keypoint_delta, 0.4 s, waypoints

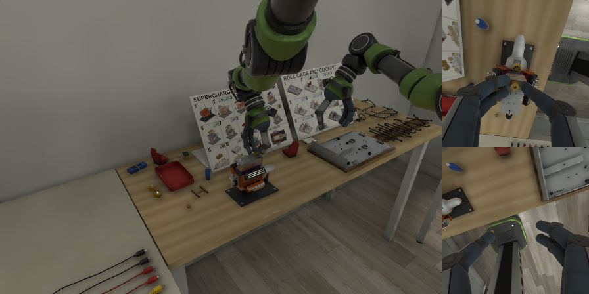R 352 410 856, 0 100 0, 95 0 30, 65, tips 0 -42 145, 12 40 146, -12 40 146. L 100 480 810, 0 100 0, 58 0 -82, 18, tips 0 18 146, 12 -16 147, -12 -17 146. Base. Camera 1421, -1 50 87, 100 3 0

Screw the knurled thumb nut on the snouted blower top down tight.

R501500499494499499503500502t500500500i500500500m500500500 L500500500500500505502500495t500500500i500499500m500500500 B500500500
